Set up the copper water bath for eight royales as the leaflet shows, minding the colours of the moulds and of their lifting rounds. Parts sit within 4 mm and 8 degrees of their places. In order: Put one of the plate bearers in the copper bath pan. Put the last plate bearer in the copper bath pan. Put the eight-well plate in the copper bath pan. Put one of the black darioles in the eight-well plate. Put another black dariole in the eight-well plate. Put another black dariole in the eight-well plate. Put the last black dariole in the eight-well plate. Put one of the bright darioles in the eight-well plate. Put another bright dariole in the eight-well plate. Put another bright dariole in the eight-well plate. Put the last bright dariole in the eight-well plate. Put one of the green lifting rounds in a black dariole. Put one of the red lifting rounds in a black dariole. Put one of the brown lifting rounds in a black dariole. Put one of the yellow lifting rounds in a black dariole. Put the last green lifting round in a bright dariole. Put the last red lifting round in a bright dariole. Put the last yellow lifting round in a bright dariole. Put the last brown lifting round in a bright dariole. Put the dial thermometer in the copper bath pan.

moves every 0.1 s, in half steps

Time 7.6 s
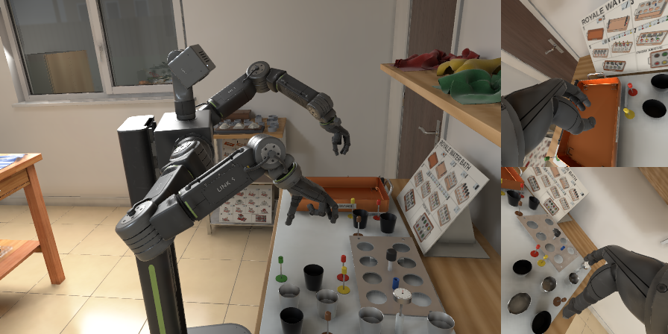C520 R528597441500600500600500510080t513489603i520589604m505590605r491533556l482533550e441587420 L575606582496600492420492441014t513473603i519447604m505446604r492466555l482467549e506539622

L487576629496458507500t501490498i500504500m500504499r500500498l500500499e492528558
L487574629496458507500t499507502i501495501m500496502r500500501l500500501e491530557
L487576629496458507500e492536555
L487576629497458505500m500496501e493540553
L487576629497458505500e492548555
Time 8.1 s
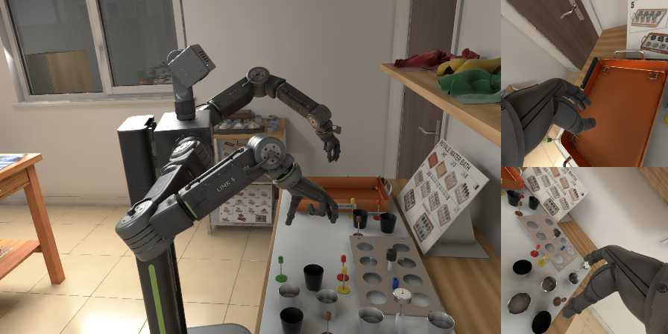C520 R528597441500600500600500510080t513489603i520589604m505590605r491533556l482533550e441587420 L573622607495599487440486421023t512478605i520442605m505443605r492467555l482467550e504545635

L487576629497458505500e490562561
L487576629495456504500e488562557
L486576628495458504500
L487576629495458504500e487566547
L488572625497460505500e488570543
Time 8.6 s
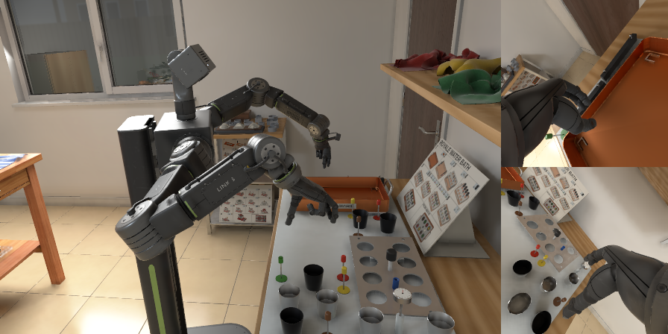C520 R528597441500600500600500510080t513489603i520589604m505590605r491533556l482533550e441586420 L571637633496598482466481408024t512479605i520442605m505442605r492467555l482467550e502557646

L487570619497460505500e492568533
L489558599498468503500e495552521
L491544574499476502500e498534511
L493526546499486502500
L496512524500492500500
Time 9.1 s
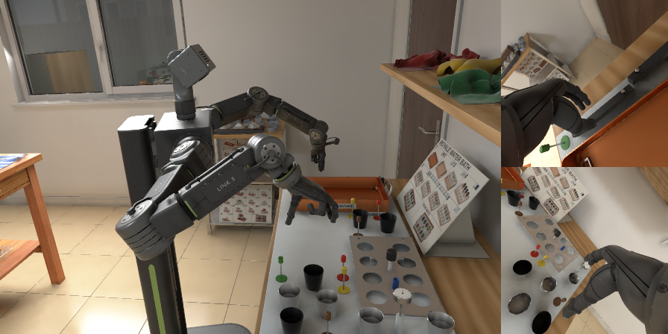C520 R528597441500600500600500510080t513489603i520589604m505590605r491533556l482533550e441586420 L570647649497598479485479403024t512479605i520442605m505442605r492467555l482467550e500566651

hold
hold
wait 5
L496498499
hold
hold
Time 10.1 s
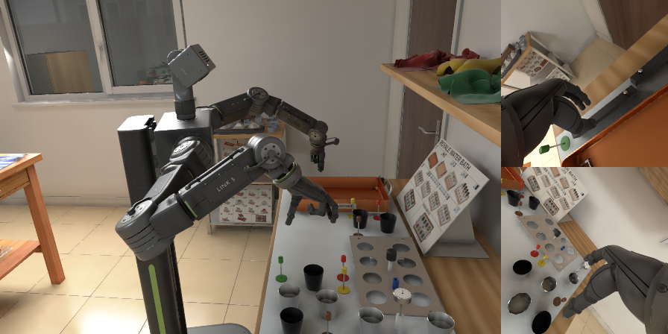C520 R528597441500600500600500510080t513489603i520589604m505590605r491533556l482533550e441586420 L570648650497598479486479403024t512479605i520442605m505442605r492467555l482467550e500567651

hold
hold
L499510502
L500524500e506526499
L499548497e511540495
L499566497t500496500i500502500m500503500e512552493
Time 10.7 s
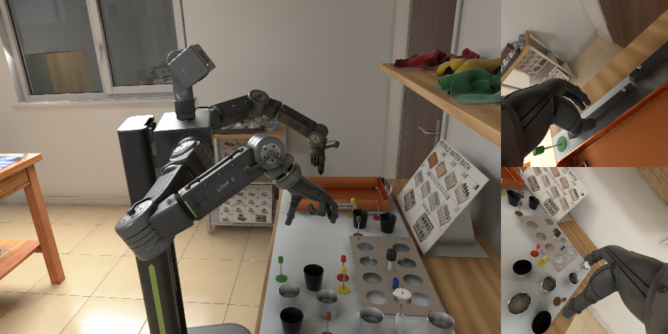C520 R528597441500600500600500510080t513489603i520589604m505590605r491533556l482533550e441586420 L570652649497598479486479403024t512479605i520442605m505442605r492467555l482467550e501570651

L498566499t500494500i500505500m500505500e511544491
L498554499t500494500m500505500e510540492
L497534501t500494500i500505500m500505500e506526494
L497516501t500495500i500505500m500499500e503518499
Lt501497499i499501500m500501500
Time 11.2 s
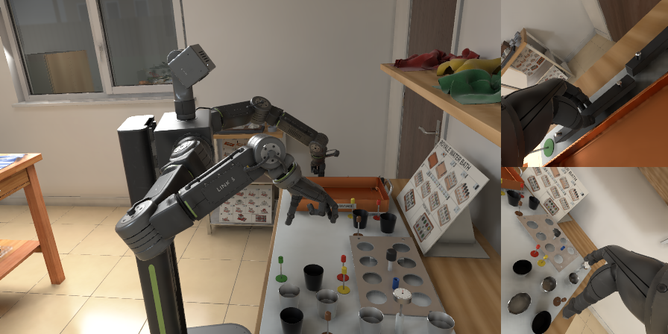C520 R528597441500600500600500510080t513489603i520589604m505590605r491533556l482533550e441586420 L570661649497598479486479403014t512474605i521448606m505447605r492467555l482467550e502577650

Lt501491497i499503499m500504498r500500499l500500499
Lt502486495i498506498m500508497r500500497l501500498
Lt502484494i499507497
Li499508497m499508497l501500498
Lt501485495r500500498l501500498
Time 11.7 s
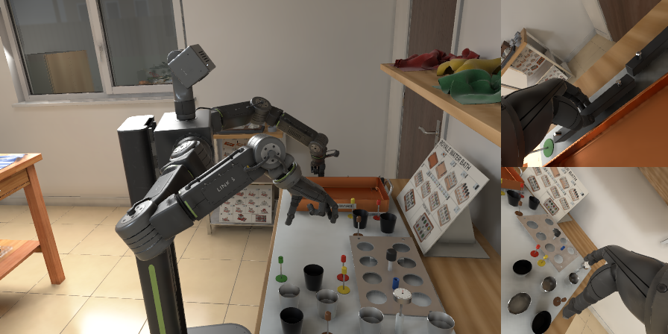C520 R528597441500600500600500510080t513489603i520589604m505590605r491533556l482533550e441586420 L570661649497598479486479403011t513472604i520448605m505448605r492467552l483467547e502577650

Lr500500498
Li499507498r500500498l500500498
L497496501
L497492501r500500498l500500498
L497482501
L499468502500504500500
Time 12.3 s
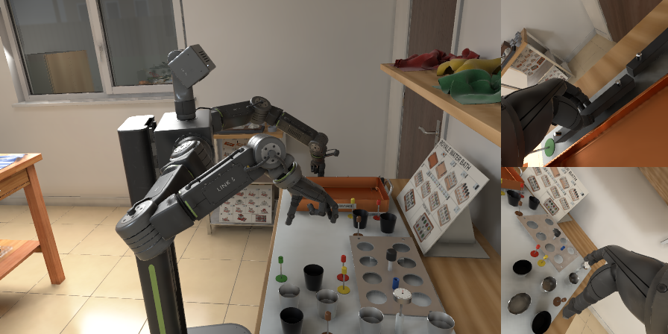C520 R528597441500600500600500510080t513489603i520589604m505590605r491533556l482533550e441587420 L570660649497598479486479403011t512472604i520448605m505448605r492467549l482467544e502577650

L500446500499516502500r500499498l500499499
L500426500499530502500
L499412502498542503500
L499406502498546503500
L499404502498548503500
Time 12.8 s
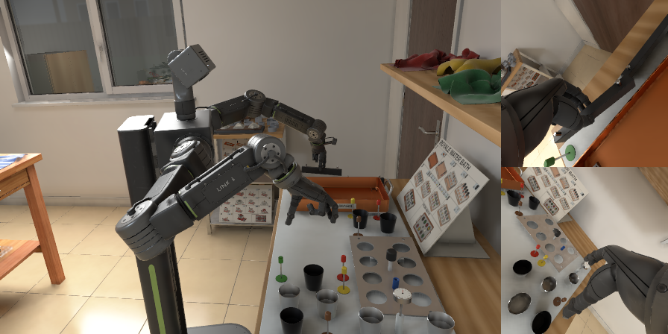C520 R528597441500600500600500510080t513489603i520589604m505590605r491533556l482533550e441587420 L570645649491598480464478409011t512472604i520448605m505448605r492466548l482466544e497570654

L500404500498548503500r500499499l500499499
L498404496497550505500
L496406492495550504500
L485420475496550502500
L473442458496548502500r499499500e473474515
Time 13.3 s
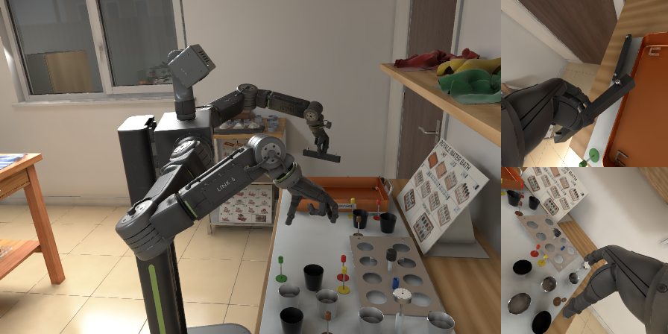C520 R528597441500600500600500510080t513489603i520589604m505590605r491533556l482533550e441586420 L569627647482597483436475427011t512472604i520448605m505448605r492465547l482465543e491563659

L463478441498548503500
L458510433498548503500
L459534431497550505500
L459548431497550505500
L459552431497550505500
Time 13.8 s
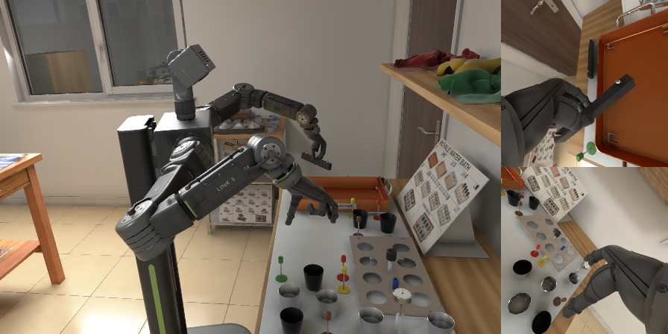C520 R528597441500600500600500510080t513489603i520589604m505590605r491533556l482533550e441587420 L561630634474596489416472453011t512472604i520448605m505448605r491464547l482465543e487563662

L457554432496548502500
L457554432496548502500
L458554433495548504500e506514499
L460556434495548504500
L462560438497548505500
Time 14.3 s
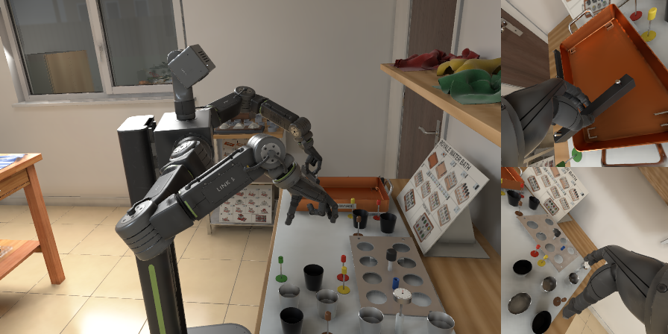C520 R528597441500600500600500510080t513489603i520589604m505590605r491533556l482533550e441587420 L553641621470595497406470484011t512472604i520447605m505448605r491464547l482465543e487566662

L467570449498548503500
L474574460496546502500
L482566476496540502500
L491552489497530501500
L495532497497518501500
